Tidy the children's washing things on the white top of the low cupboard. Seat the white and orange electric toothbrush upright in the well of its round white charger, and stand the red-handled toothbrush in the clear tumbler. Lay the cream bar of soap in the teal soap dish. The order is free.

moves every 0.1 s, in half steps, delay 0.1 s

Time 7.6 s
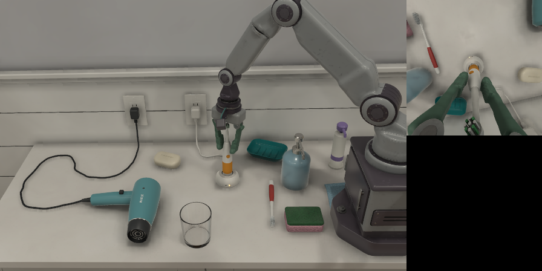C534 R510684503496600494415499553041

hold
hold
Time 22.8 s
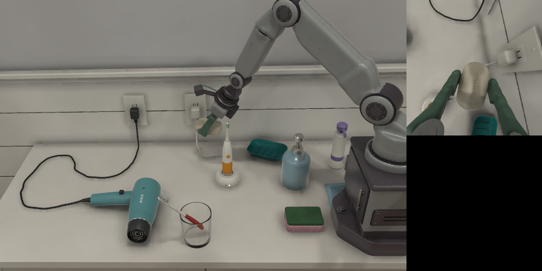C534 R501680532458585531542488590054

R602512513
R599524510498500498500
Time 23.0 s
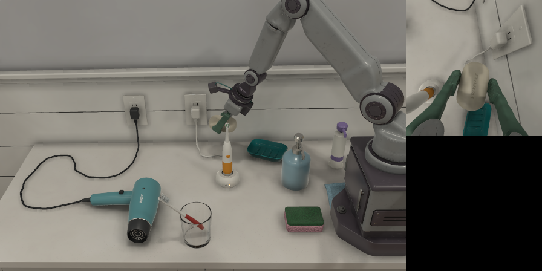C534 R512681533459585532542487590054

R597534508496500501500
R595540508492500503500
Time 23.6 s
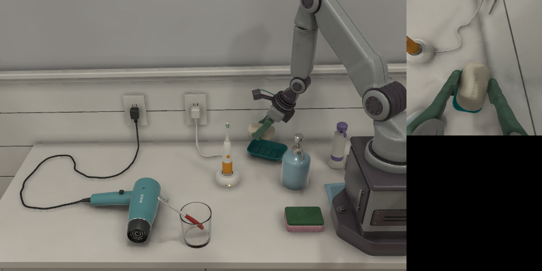C534 R540693536454585525541496591054

R508526501
R502508502498500500500
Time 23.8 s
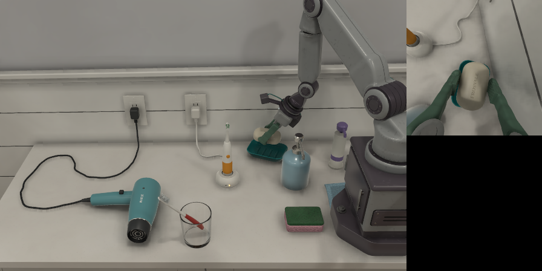C534 R542697536452585522541499591054

hold
hold
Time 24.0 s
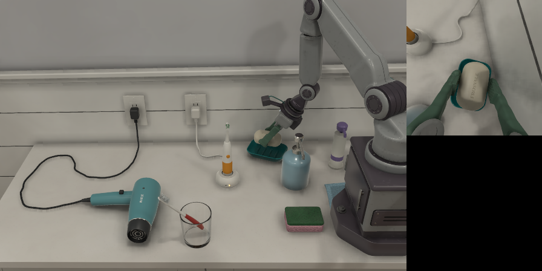C534 R542697536452585522541500591054

R500520502500496500500
R500538502500494500500
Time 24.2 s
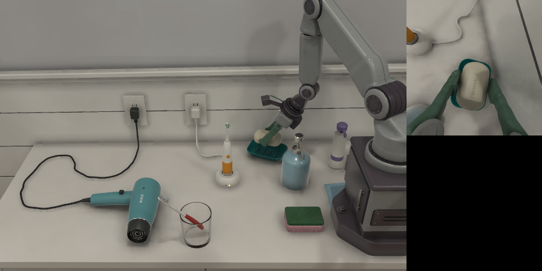C534 R542698536452585522541500591054

R502544502
R502536502
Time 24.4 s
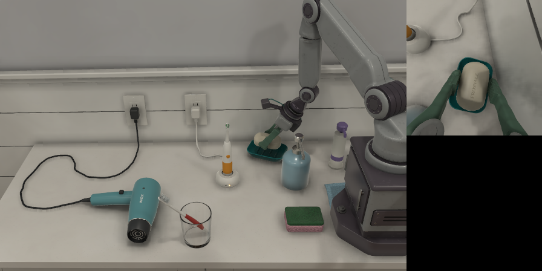C534 R542702536451585520538500592054

R500520500
R500506500
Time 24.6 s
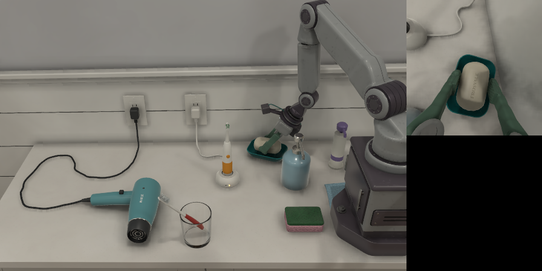C534 R543706536451585520538500592054

hold
hold
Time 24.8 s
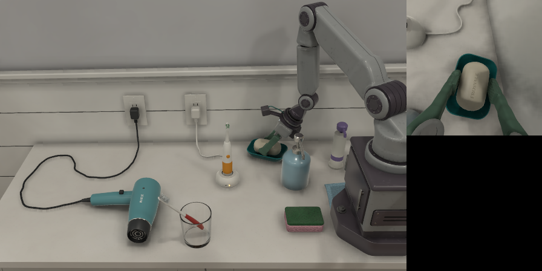C534 R542706536451585521539500592054

R500498500500500500510
R500494500500500500507
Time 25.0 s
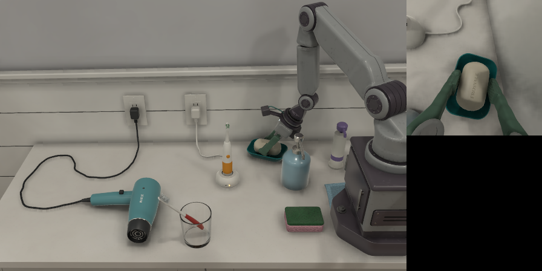C534 R543706536451585521539500592054

R500490500
R500486500
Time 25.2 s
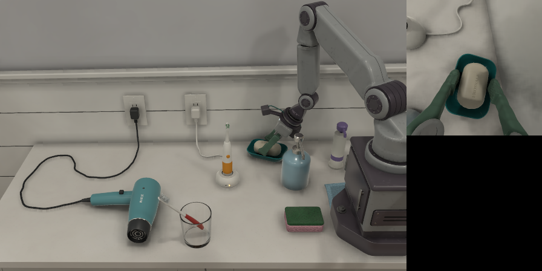C534 R542706536451585521539500592061

R500490500
hold
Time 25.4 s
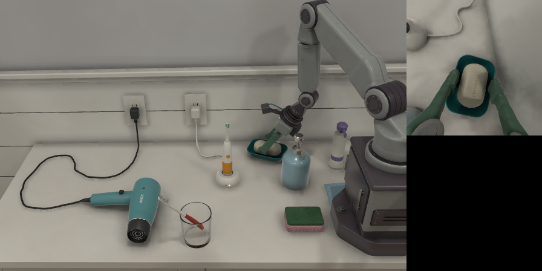C534 R542704537451585521539500592061

hold
R498472498
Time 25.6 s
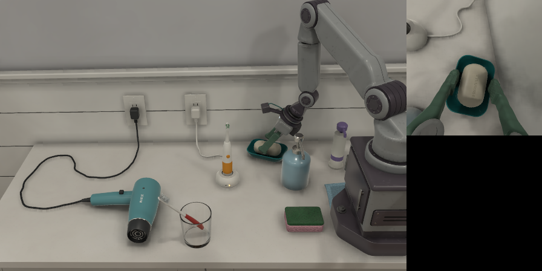C534 R542704536451585521539500592061

R493442495500500500525
R485426486
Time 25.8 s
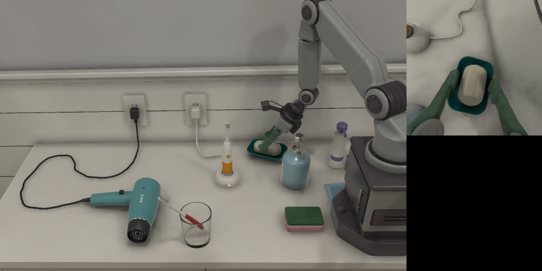C534 R542698536451585521539499592062

R478426479500500500538
R476436478
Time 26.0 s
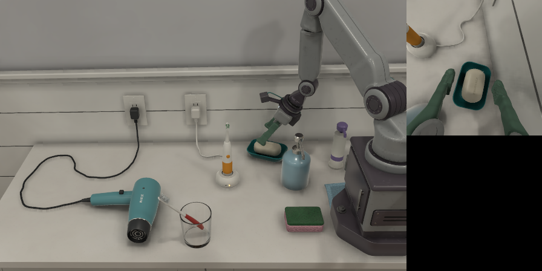C534 R540690534452585521539499592096

R481452483
R488474492
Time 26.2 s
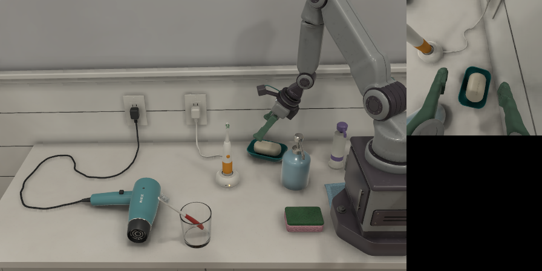C534 R538684532452585521539499592100

R495492497
hold
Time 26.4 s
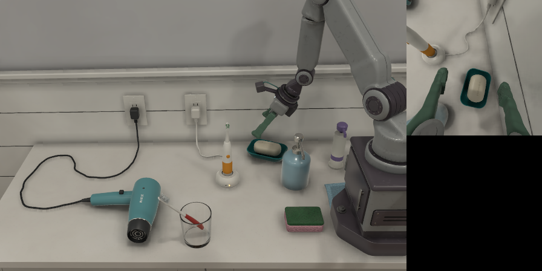C534 R537683531452585521539499592100

hold
hold
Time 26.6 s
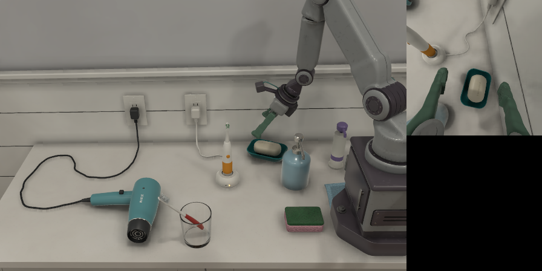C534 R537683531451585521539500592100

hold
hold
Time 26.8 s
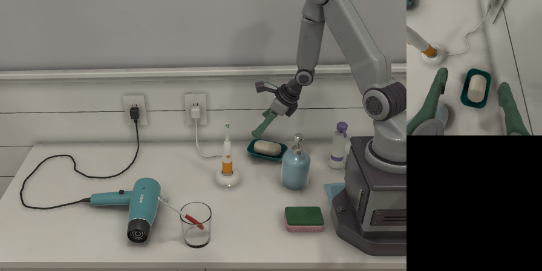C534 R537683531451585521539500592100

hold
hold
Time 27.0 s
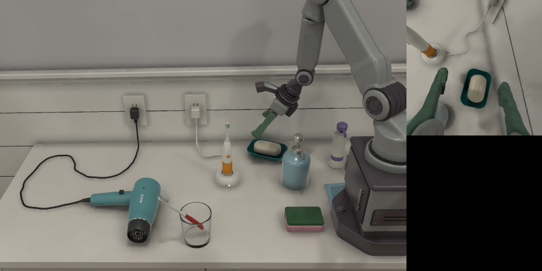C534 R537683531451585521539500592100

hold
hold
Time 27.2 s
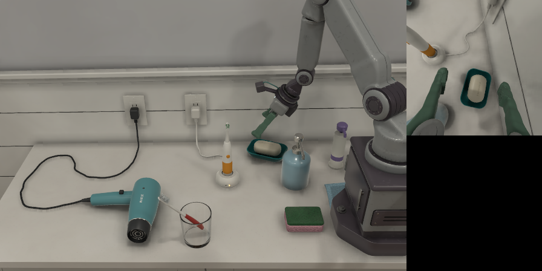C534 R537683531451585521539500592100

done
